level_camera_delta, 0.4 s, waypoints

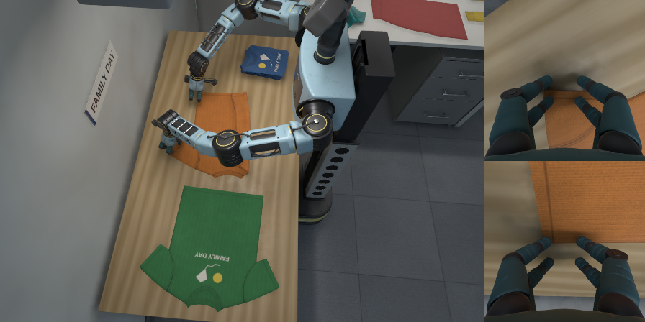R -219 1235 952, -17 98 1, -3 0 -100, 35, tips 19 -26 131, 19 25 131, -19 25 131, -19 -25 131. L -302 1233 685, -14 98 10, 55 0 84, 34, tips 19 25 131, 19 -25 131, -19 -25 131, -19 25 131. Base. Camera 2039, 0 90 44, 100 0 0

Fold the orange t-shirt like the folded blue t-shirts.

R500507501500500501500t500500500i500500500m500500500r500500500 L500509500500500500501t500500501i500500500m500500500r500500500 B500500500
